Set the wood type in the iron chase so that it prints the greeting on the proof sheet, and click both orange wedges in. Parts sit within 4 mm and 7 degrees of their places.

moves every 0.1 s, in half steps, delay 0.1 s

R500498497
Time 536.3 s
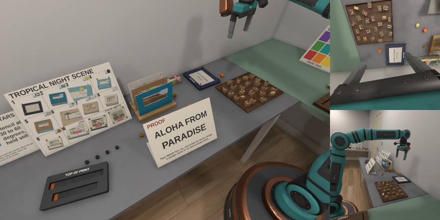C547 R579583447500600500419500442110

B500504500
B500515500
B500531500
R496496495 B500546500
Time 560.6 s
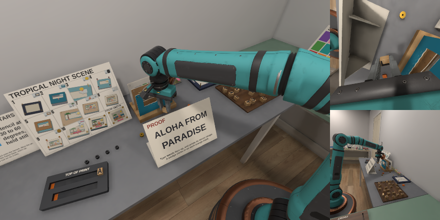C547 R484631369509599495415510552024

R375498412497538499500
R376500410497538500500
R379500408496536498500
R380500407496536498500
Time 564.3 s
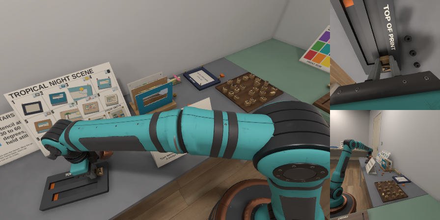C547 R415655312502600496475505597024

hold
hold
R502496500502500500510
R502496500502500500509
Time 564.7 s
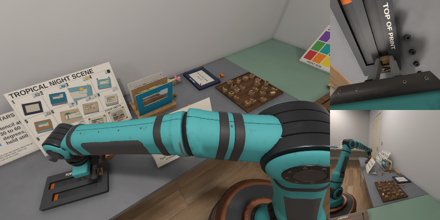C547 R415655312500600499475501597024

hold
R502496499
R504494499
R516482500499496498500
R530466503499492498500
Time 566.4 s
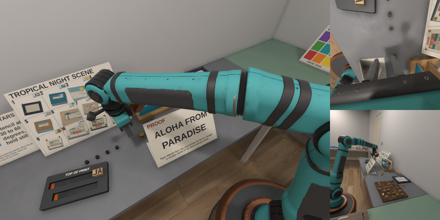C547 R451632346508600500445504584033

R626478585
R630484580504496498500
R635488577
R638492572503498500500
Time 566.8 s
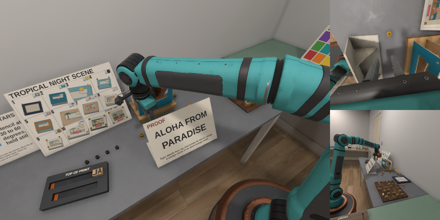C547 R474628361509600502442504581033

R640496570504500501500
R643498567
R645500564503500502500
R646504563503498502500
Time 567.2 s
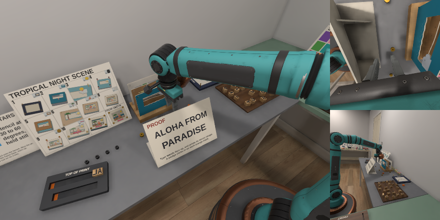C547 R498628373508600503441502581033

R646508560503496502500
R647512559502492501500
R646514557502490501500
R648518555500486503500
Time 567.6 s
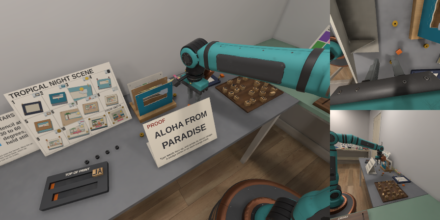C547 R524630384506600504439500579033

R648520553500482503500
R648522552500478503500
R648526552501474501500
R648528549500470500500
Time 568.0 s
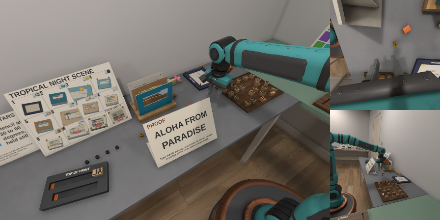C547 R550633394503600504430499571033

R647530548500466500500
R644530548498464501500
R642532547498462501500
R640532544497462499500
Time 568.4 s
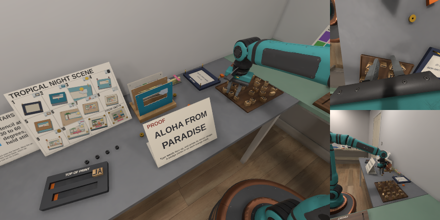C547 R575639402500600503417499555033

R637532543499460498500
R633530540499460498500
R626528539499462498500
R619528538497464499500
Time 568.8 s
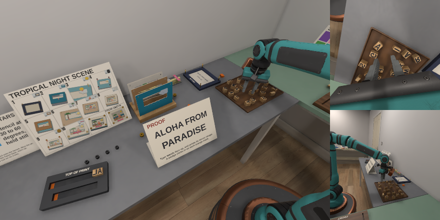C547 R599645410500600502406499534033

R608526535497466499500
R597524532498470499500
R583520525500474498500
R566514520500480498500
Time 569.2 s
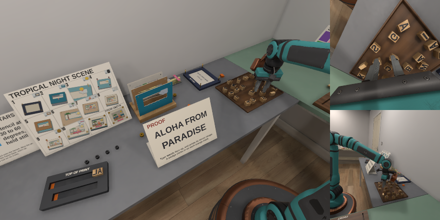C547 R618649416499600500401499514033

R539506509500486498500
R516500503
hold
hold
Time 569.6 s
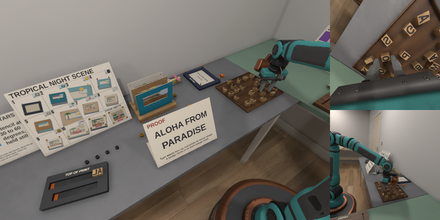C547 R625651418500600499400500506033

hold
hold
hold
R498498496
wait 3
R498510498
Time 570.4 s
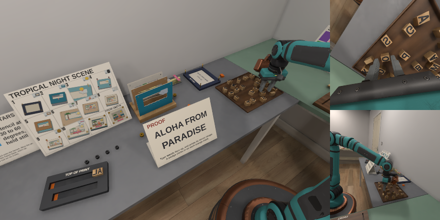C547 R625651418500600500400500506033

R498522498502502500500
R498530498
R500524498
hold
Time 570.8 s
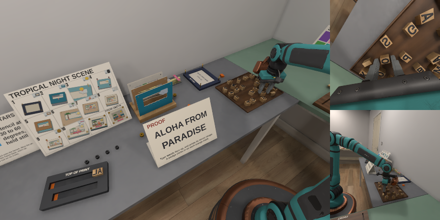C547 R625655418500600500400500507033

R500504496
hold
R500498498500500500467
hold
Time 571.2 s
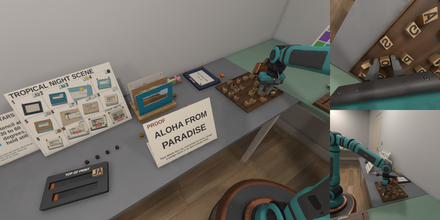C547 R625657418500600500400500507033

hold
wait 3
R492462495
R477426492500504500500
R445400482500508500500
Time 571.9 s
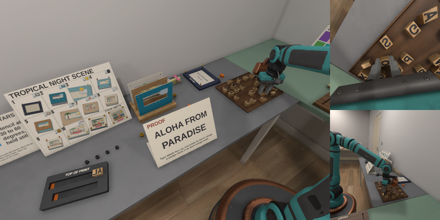C547 R625656418500600500400500507024

R410404475500514498500
R376416467500518498500
R359428462500522498500
R350444457500522498500
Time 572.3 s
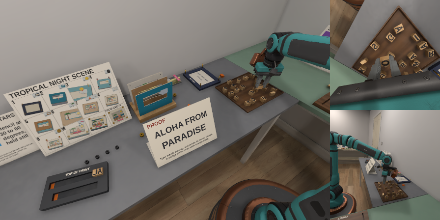C547 R611639415502600500401502514024

R348458454498522498500
R345476453498522498500
R346488454498524499500
R347496452499524498500
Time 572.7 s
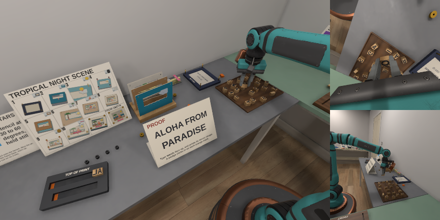C547 R585631407504600499404504528024

R349498450499524498500
R348500447500524500500
R351500446497524499500
R352500444497524499500
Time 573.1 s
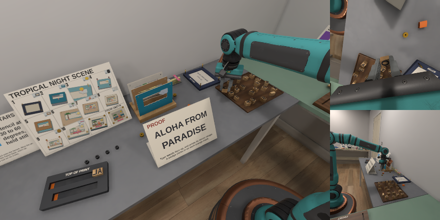C547 R558631399506600499409506541024

R353500443497524499500
R353500439497522499500
R356500437497522499500
R355500434497522499500
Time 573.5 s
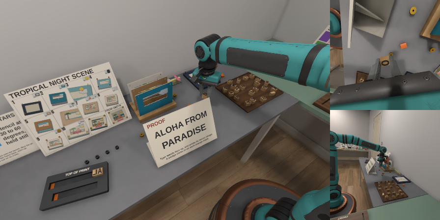C547 R532631389507600497416507554024

R359500432497524499500
R359500430497524500500
R360500427497524500500
R361500424497524500500
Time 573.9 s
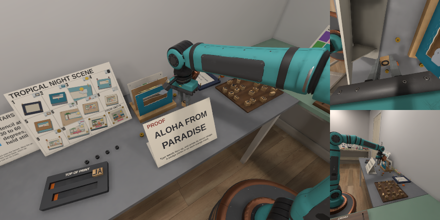C547 R506631377508600495425509565024

R363500422496524498500
R364500420496524499500
R366500418496524499500
R368500414497524500500
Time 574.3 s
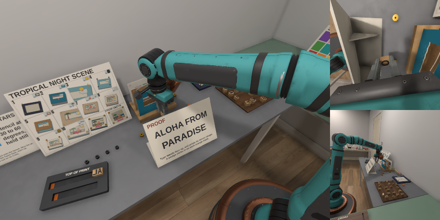C547 R482631364508599492435511575024

R370500413497524500500
R370500410496522502500
R371500409494522501500
R372500406496524500500
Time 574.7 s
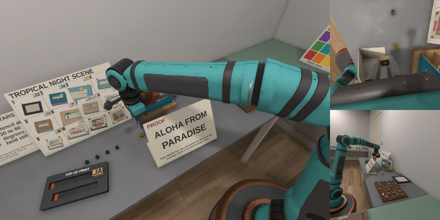C547 R459631348508599490447512584024

R372502405496524500500
R374512406496524500500
R375526405496522500500
R377550404496524500500
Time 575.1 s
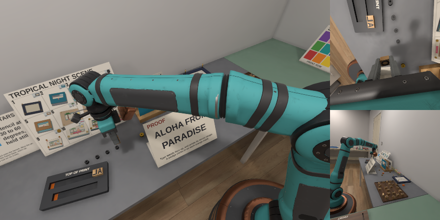C547 R436631332507599487459514590024

R381568406496522500500
R400578420496520500500
R422578438497514501500
R454564465498510501500
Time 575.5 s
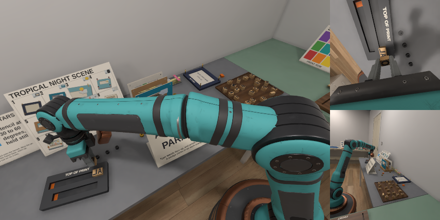C547 R415642315506599484472517595024

R480548484
R497524497
R502508499
hold
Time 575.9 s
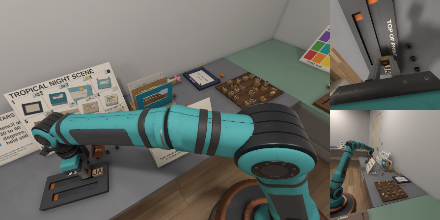C547 R409651311504598483476518595024

hold
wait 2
R504496501
hold
hold
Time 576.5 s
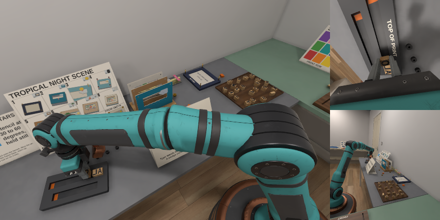C547 R409652311504598483476518595024

hold
R504502501
R504506501
R505506505
R502504507502500500500
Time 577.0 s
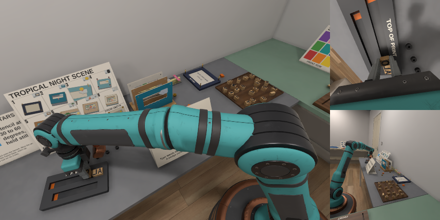C547 R409652311504598483476518595024

R505502505510500502500
R506506501517500504500
R508512500525500506500
R511516499527500507500
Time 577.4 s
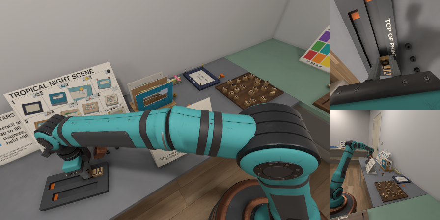C547 R409653311503599487476513596024

R508508500519500505500
hold
hold
hold
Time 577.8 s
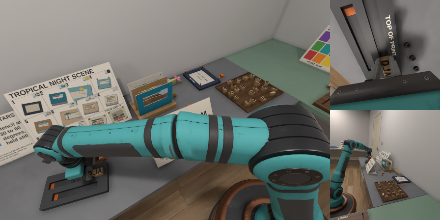C547 R410655311500600500475501597024

R502496500502500500510
R502496500502500500509
hold
hold
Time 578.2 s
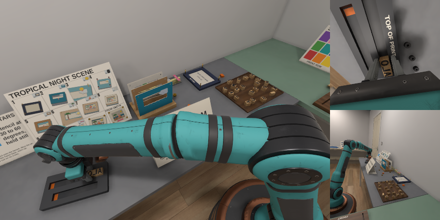C547 R410655311500600500475500597033

R507478504
R512444509
R530414528
R555402551500498502500
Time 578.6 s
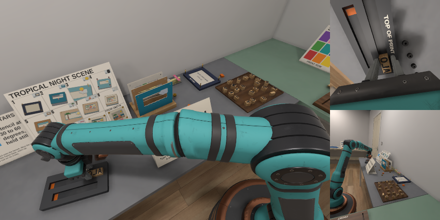C547 R411650312501600500475500597033

R582412581
R602424601500496500500
R612440610500496500500
R615454613500494500500
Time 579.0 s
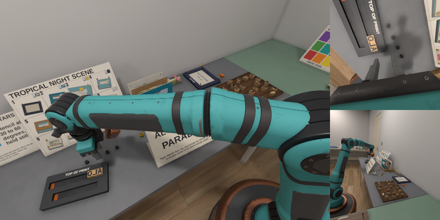C547 R425636327500600500474500597033

R618470613
R619484615502496499500
R620494612502496499500
R622498611502494499500
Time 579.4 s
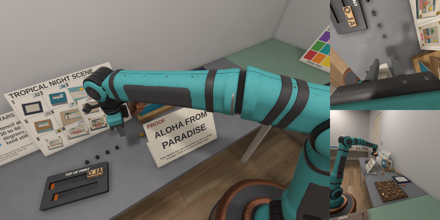C547 R446631347500600500471500596033

R622498608
R623498608501496498500
R623498607501496498500
R625498606500494500500
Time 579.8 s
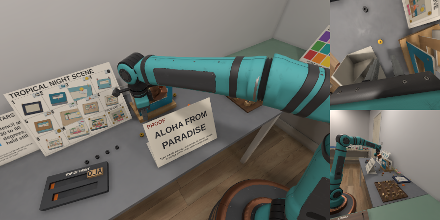C547 R467631366500600500468500595033

R627498604
R630496602502496501500
R630498599503496499500
R631500598503494499500
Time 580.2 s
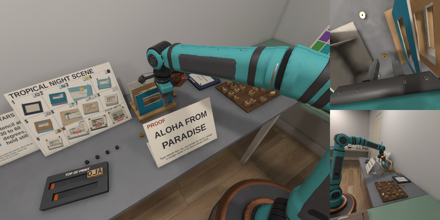C547 R489631384499600499466501594033

R631498595
R634500593501496498500
R634500591501496498500
R636500587501494498500
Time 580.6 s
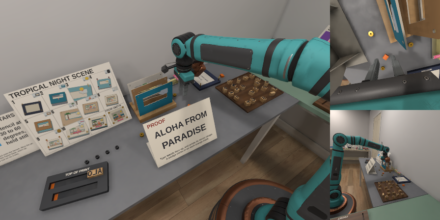C547 R512631401499600499463500593033

R637498587
R638498585503496499500
R641498583503496499500
R642500580503494499500
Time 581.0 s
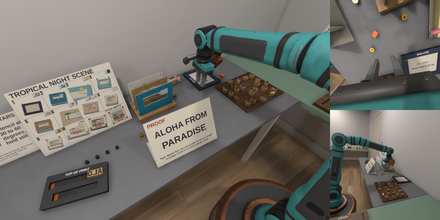C547 R536631416499600499460500592033

R643500577
R643500577501496498500
R644498574501496498500
R647498574501494498500
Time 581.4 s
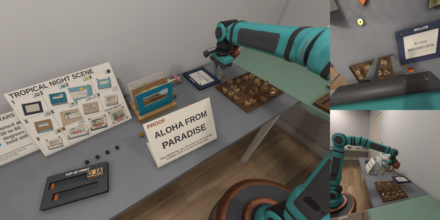C547 R561631430499600499458500591033

R648498571
R648500571501496498500
R648506570501496498500
R649518569501494498500
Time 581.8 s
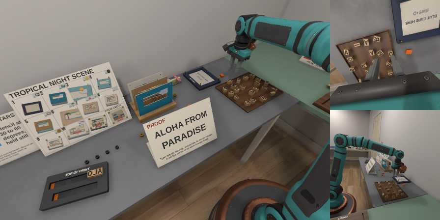C547 R587631443499600500455500589033

R648536567
R647556564501496498500
R634572559501496498500
R611580547
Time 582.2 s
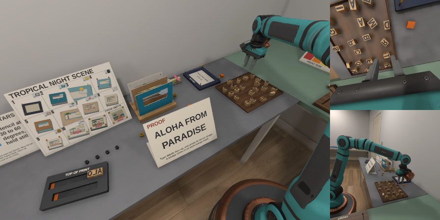C547 R613638455499600499453500588033

R576572532
R540554515502498496500
R515534506
hold
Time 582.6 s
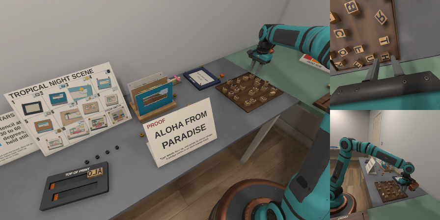C547 R626650460500600500451500587033

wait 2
R499498497
hold
R499504497
R498516499
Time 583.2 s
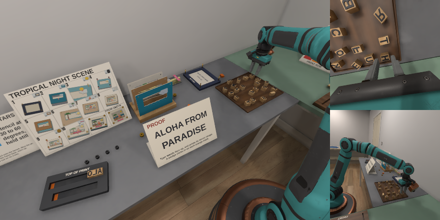C547 R627651460500600500451500587033

R498526499
R499526497
R499518497
hold
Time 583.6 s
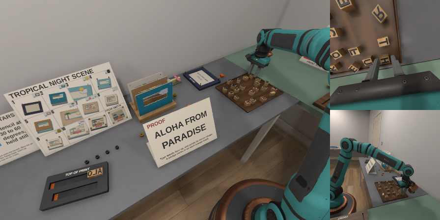C547 R626655460500600500451500587033

hold
hold
R499496497500500500467
hold
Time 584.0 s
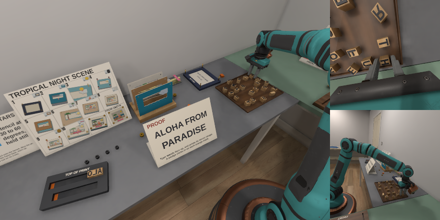C547 R626657460500600500451500587033

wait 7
R498496495
hold
hold
hold
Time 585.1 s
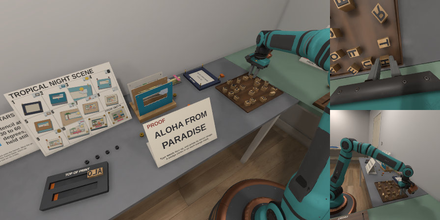C547 R626656460500600500451500587024

R494462494
R481428489
R451400473500502500500
R421404453
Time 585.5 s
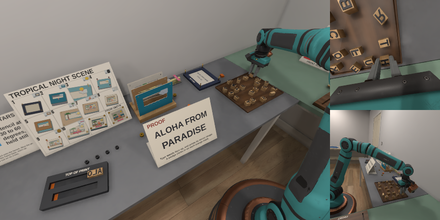C547 R625652460500600500451500587024

R391416437498504499500
R376426427498504499500
R367442423496504500500
R365458421496504500500
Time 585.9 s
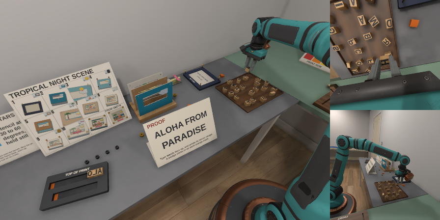C547 R608636450501600500453501588024

R363476421496504500500
R364488420497504501500
R366496420497504501500
R365498421497506501500
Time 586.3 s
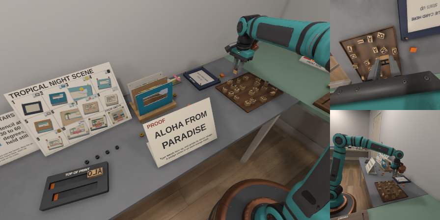C547 R584631437502600497455503589024

R366500420
R364498418496504500500
R365500416496504500500
R365500416496504500500
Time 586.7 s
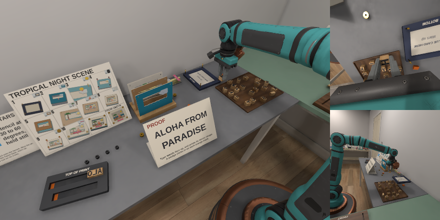C547 R561631423502600496458505590024

R367500416498504499500
R368498414498504499500
R368498413496506500500
R370500414
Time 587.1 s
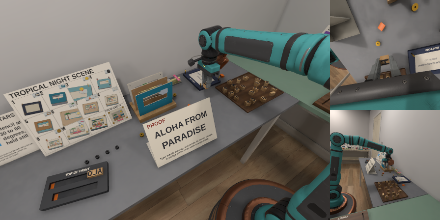C547 R537631408504600495460506591024

R370500413496504500500
R369500413496504500500
R370500411
R370500410496504500500
